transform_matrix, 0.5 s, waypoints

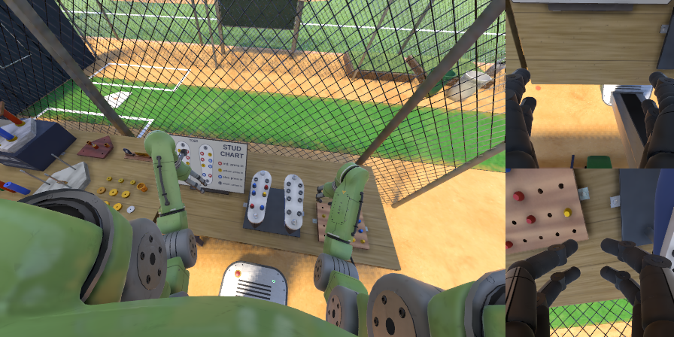R 487 -266 188, 13 -1 -99, 15 99 1, 25, tips 18 -20 147, 18 20 146, -18 20 146, -18 -20 146. L 397 351 286, 0 0 -100, 0 -100 0, 126, tips 18 74 147, 18 -74 147, -18 -74 147, -18 74 147. Base. Camera 103 12 917, 56 10 -82, 18 -98 0
right matrix: -0.979 0.154 0.133 0.487 0.154 0.988 -0.013 -0.266 -0.134 0.008 -0.991 0.188; gripper: 0.025; thumb: 0.018 -0.020 0.147; index: 0.018 0.020 0.146; middle: -0.018 0.020 0.146; ring: -0.018 -0.020 0.146
left matrix: 1.000 -0.001 0.000 0.397 -0.001 -1.000 0.001 0.351 0.000 -0.001 -1.000 0.286; gripper: 0.126; thumb: 0.018 0.074 0.147; index: 0.018 -0.074 0.147; middle: -0.018 -0.074 0.147; ring: -0.018 0.074 0.147
base: 0.000 0.000 0.000

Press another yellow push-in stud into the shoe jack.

right matrix: -0.978 0.156 0.138 0.482 0.154 0.988 -0.021 -0.313 -0.139 0.001 -0.990 0.074; thumb: 0.018 -0.020 0.146
left matrix: 1.000 -0.001 0.000 0.397 -0.001 -1.000 0.002 0.351 0.000 -0.002 -1.000 0.286
